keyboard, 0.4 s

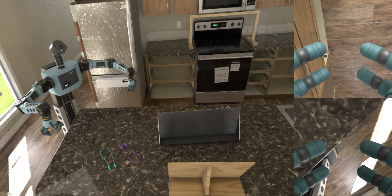R -744 963 1123, 0 100 0, -76 0 -65, 36, tips 19 -26 111, 19 26 111, -19 26 110, -19 -26 110. L -237 1076 1825, -1 100 0, 13 0 99, 36, tips 19 26 110, 19 -26 110, -19 -26 110, -19 26 110. Base. Camera 1146, -5 54 84, 100 8 0

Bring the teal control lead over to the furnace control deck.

L> x1 B 37 -77 3.6
